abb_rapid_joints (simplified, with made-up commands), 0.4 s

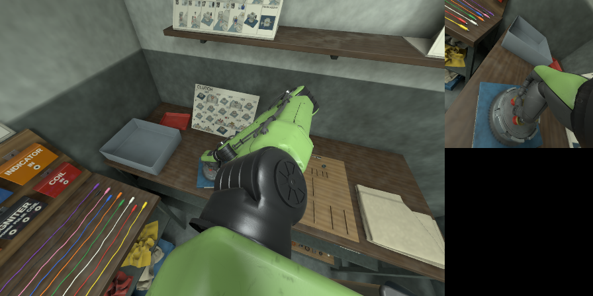R joints -54 77 116 -31 81, 301 -405 92, -3 -2 -100, 99 -11 -3, 0, tips 18 35 106, 18 56 108, 7 43 67, -10 41 60. Torso joints 869. Base. Head -66 52. Camera 80 -68 767, 25 -56 -79, -91 -41 0
MoveAbsJ [-54.0,77.3,116.2,-31.0,81.5], v10, fine, tool0;
g_MoveTo 0.0;
Set_thumb [17.8,35.2,105.7];
Set_index [18.5,56.4,108.0];
Set_middle [6.5,43.4,67.2];
Set_ring [-9.9,40.6,59.5];
Set_torso [869.1];
Set_base [0.0,0.0,0.0];
Set_head [-66.0,52.1];

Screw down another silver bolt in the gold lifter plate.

MoveAbsJ [-49.4,68.7,119.5,-43.9,86.0], v150, fine, tool0;
Set_thumb [17.8,40.3,103.6];
Set_index [19.5,49.5,103.9];
Set_middle [6.6,44.7,64.0];
Set_ring [-9.9,42.4,56.5];
Set_torso [866.9];
